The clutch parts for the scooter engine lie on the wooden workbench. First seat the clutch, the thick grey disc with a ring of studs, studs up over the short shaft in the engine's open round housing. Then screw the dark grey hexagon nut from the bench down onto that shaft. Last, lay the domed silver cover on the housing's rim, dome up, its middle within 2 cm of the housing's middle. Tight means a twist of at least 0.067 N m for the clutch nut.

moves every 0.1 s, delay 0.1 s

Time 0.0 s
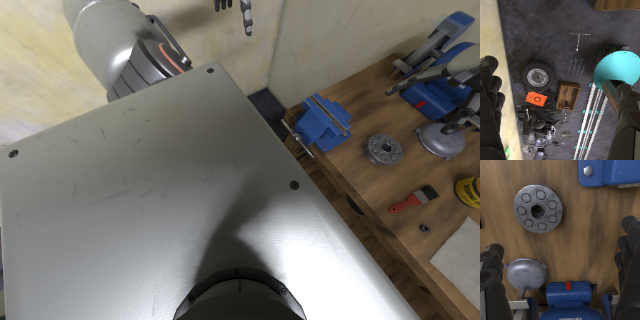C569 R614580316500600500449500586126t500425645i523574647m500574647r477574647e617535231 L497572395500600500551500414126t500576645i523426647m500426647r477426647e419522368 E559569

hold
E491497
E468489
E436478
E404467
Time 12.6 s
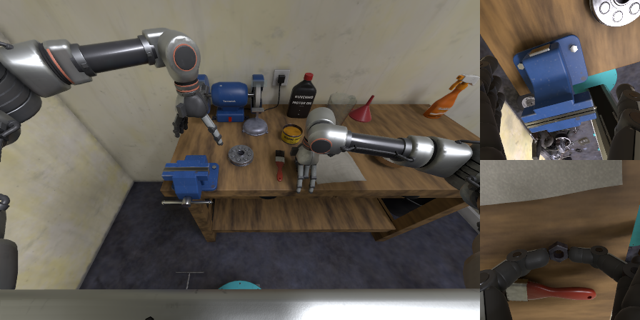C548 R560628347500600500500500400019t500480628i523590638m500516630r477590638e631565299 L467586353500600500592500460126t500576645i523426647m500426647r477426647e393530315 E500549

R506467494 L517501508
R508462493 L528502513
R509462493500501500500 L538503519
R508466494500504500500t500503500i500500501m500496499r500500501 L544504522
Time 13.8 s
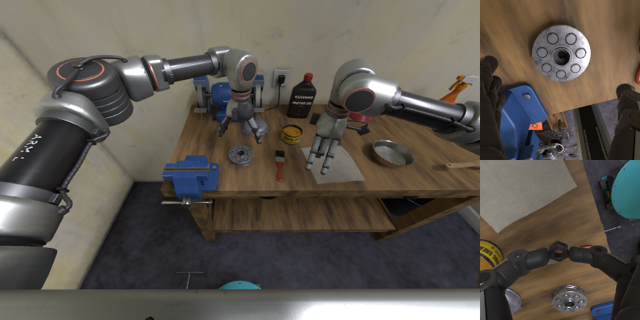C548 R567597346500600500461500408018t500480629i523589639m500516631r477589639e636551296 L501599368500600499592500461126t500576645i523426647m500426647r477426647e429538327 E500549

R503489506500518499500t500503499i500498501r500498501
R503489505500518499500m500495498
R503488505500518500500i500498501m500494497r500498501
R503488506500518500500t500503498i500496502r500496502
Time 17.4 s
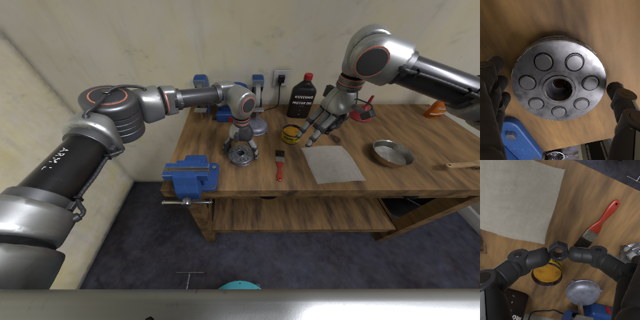C548 R570583352500600500410500457018t500480629i523590639m500516630r477590639e634543298 L502623368500600500591500460115t500565647i523433648m500433648r477433648e430551328 E500549

L500502500
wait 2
Lt500498499i500501500m500501500r500501500
Lt500493499i500507500m500507500r500507500
Lt500489500i500512500m500512500r500512500
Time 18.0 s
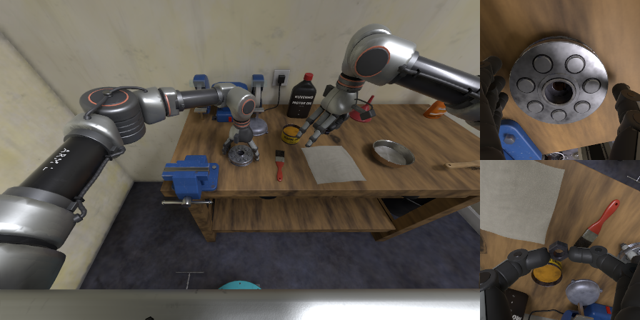C548 R570583352500600500410500457018t500480629i523590639m500516630r477590639e634543298 L502624368500600500592500460123t500571645i523430647m500430647r477430647e431552328 E500549

Lt500490500i500511500m500511500r500511500
Lt500492500i500511500m500511500r500511500
Lt500494500i500511500m500498500r500511500
Lt500503501i500499500m500502501r500499500
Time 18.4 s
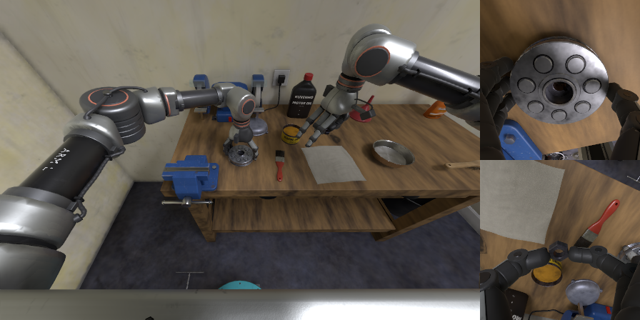C548 R570583352500600500410500457018t500480629i523590639m500516630r477590639e634543298 L502624368500600500592500460104t500561645i523443647m500440647r477442647e431552328 E500549

L501500500t500489503i500503501m500508501r500505501
Lt500475502i500510501m500516501r500511501
Lt500469501i500515501m500518501r500517501
Lm500519502
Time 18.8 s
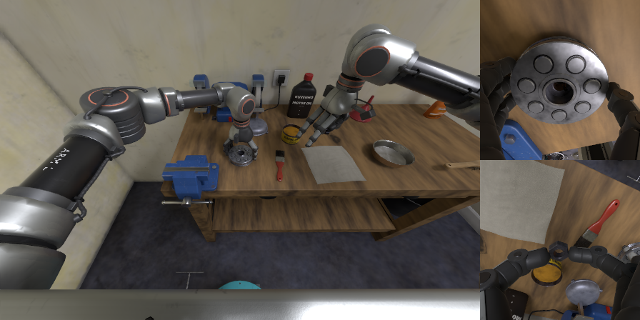C548 R570583352500600500410500457018t500480629i523590639m500516630r477590639e634543298 L502624369500600500592500460102t500559646i523446647m500440647r477444647e431552328 E500549

Lt500468499i500518500m500523501r500521500
Lt500468498m500523500
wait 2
L500497500
L500493500e501492500
L500484499
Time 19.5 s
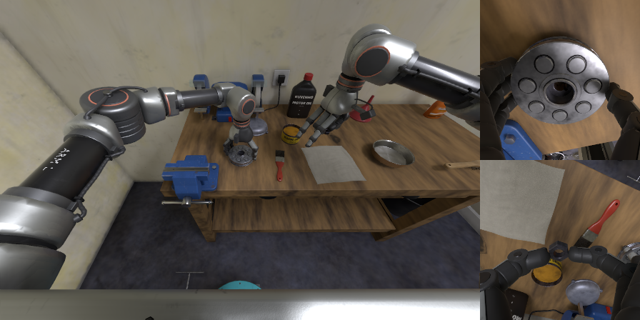C548 R570583352500600500410500457018t500480629i523590639m500516630r477590639e634543298 L502624368500600500591500460101t500560646i523447647m500442647r477445647e431552328 E500549

L501472498
L500461497
L500451496
L499448495
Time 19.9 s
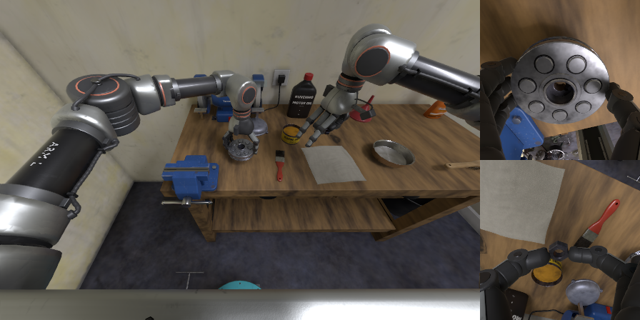C548 R570583352500600500410500457018t500480629i523590639m500516630r477590639e634543297 L502612368500600500591500460101t500560646i523447647m500442647r477445647e430545327 E500549

L497450495500499500500
L490459493500496500500
L480468492500492500500
L468479490499487500500
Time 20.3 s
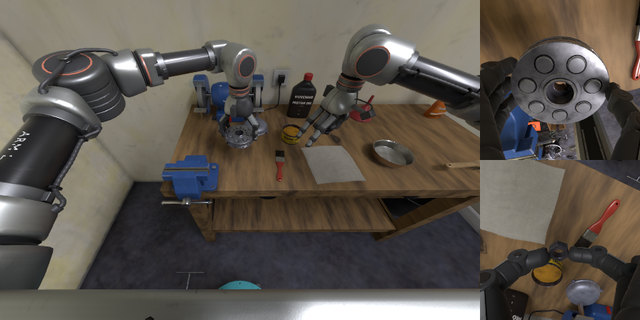C548 R570583352500600500410500457018t500480629i523590639m500516630r477590639e633543297 L500594366500600501593500462101t500560646i523447647m500442647r477445647e426535326 E500549

L458486488499484500500
L454491487500483500500
L453492487500482500500
L454492487499481500500e458494483
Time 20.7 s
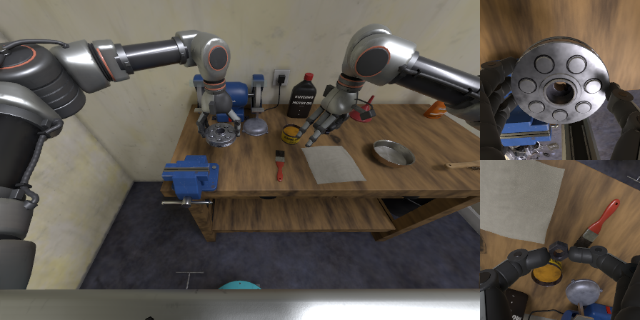C548 R570583352500600500410500457018t500480629i523590639m500516630r477590639e634543297 L484588361501600501599499484101t500560646i523447647m500442647r477445647e410531322 E500549

L454492487499481501500e459495481
L453492487499482501500e460496479
L453492487499482500500e461496477
L454492487500482500500e462498475
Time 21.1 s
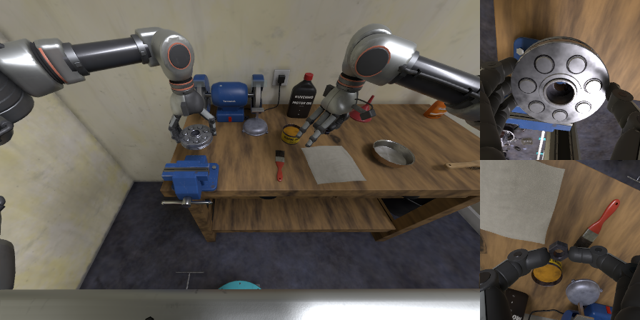C548 R570583352500600500410500457018t500480629i523590639m500516630r477590639e634543297 L460586355500600500599500515101t500560646i523447647m500442647r477445647e391529313 E500549

L454492487500482500500e464499473
L454492486499482501500e466500472
L454491486499482501500e468501471
L454491487499482500500e470502470
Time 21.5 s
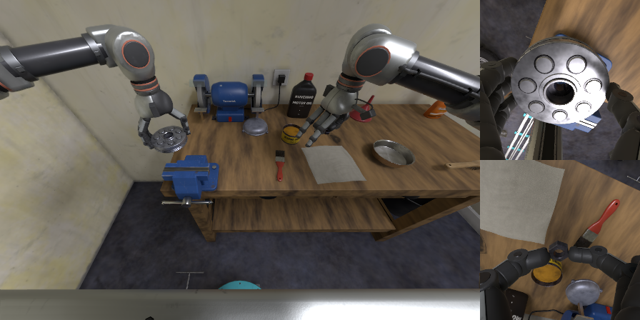C548 R570583352500600500410500457018t500480629i523590639m500516630r477590639e634543297 L440583349500600500591499542101t500560646i523447647m500442647r477445647e374529302 E500549

L454492487499482500500i500515500r500518500e472505470
L457492488500483501500e475503470
L461493489500484501500e479502472
L471493491500488500500
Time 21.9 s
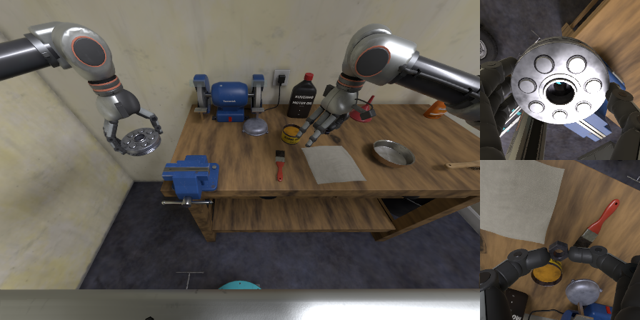C548 R570583352500600500410500457018t500480629i523590639m500516630r477590639e634543297 L420581344500600500576499565101t500560646i523447647m500442647r477445647e362531288 E500549

L482495494500493500500
L492496498499497501500
L498496499499499501500
hold
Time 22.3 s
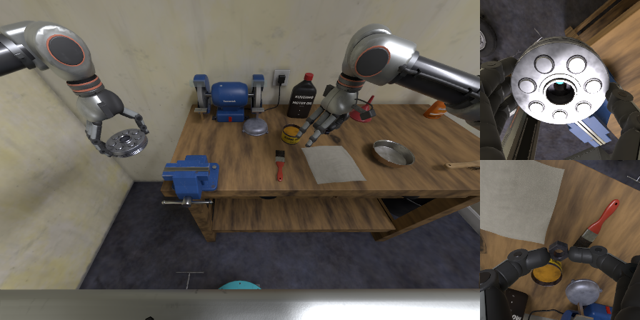C548 R570583352500600500410500457018t500480629i523590639m500516630r477590639e634543298 L413581342500600500569500572101t500560646i523447647m500442647r477445647e357532281 E500549

hold
hold
L501497500
B499500501
B496500504
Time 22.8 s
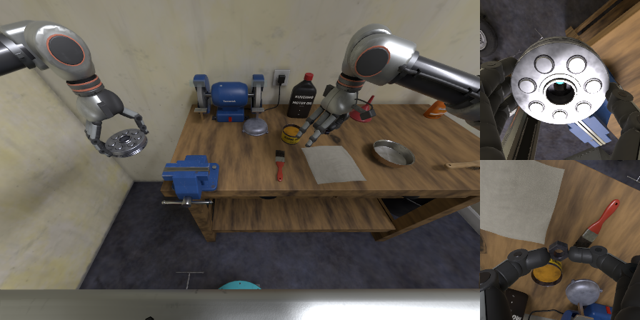C548 R570583352500600500410500457018t500480629i523590639m500516630r477590639e634543298 L413580342500600500569500572101t500560646i523447647m500442647r477445647e357532282 E500549

B491500510
B486500515
B482500520
B477501524
